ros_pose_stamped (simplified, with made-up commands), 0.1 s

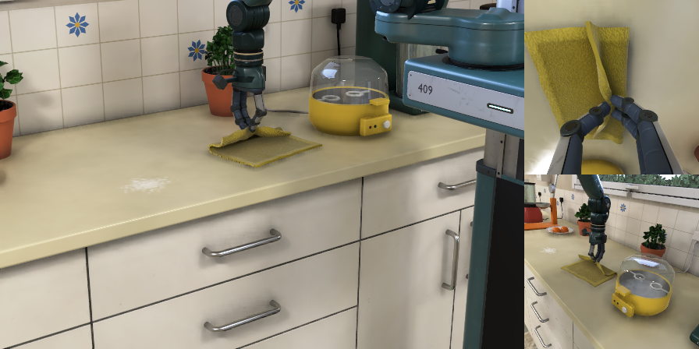R 192 -497 46, 0 0 -100, 18 -98 0, 0, tips 0 -8 122, 10 5 124, -10 4 124. Camera 1174 930 534, -55 -77 -33, -81 58 0
pose: {position: {x: 0.1918, y: -0.4972, z: 0.0461}, orientation: {x: -0.996, y: -0.092, z: 0.001, w: 0.002}}
gripper: {position: 0.0000}
thumb: {thumb_x: 0.0000, thumb_y: -0.0082, thumb_z: 0.1223}
index: {index_x: 0.0097, index_y: 0.0050, index_z: 0.1237}
middle: {middle_x: -0.0097, middle_y: 0.0043, middle_z: 0.1235}

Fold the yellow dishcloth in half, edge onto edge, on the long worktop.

pose: {position: {x: 0.1881, y: -0.4797, z: 0.0450}, orientation: {x: -0.996, y: -0.092, z: 0.001, w: 0.002}}
thumb: {thumb_x: 0.0000, thumb_y: 0.0043, thumb_z: 0.1166}
index: {index_x: 0.0097, index_y: -0.0051, index_z: 0.1188}
middle: {middle_x: -0.0097, middle_y: -0.0052, middle_z: 0.1192}
